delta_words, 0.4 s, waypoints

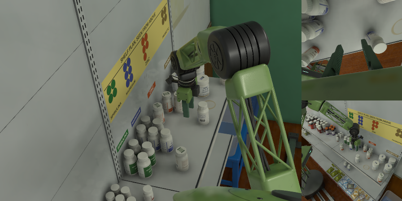R 33 1035 1236, 0 100 0, 38 0 93, 48. Base. Camera 1145, -7 61 79, 99 11 0

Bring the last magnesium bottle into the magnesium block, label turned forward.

R right 61 down 4 away 56 ccw 14
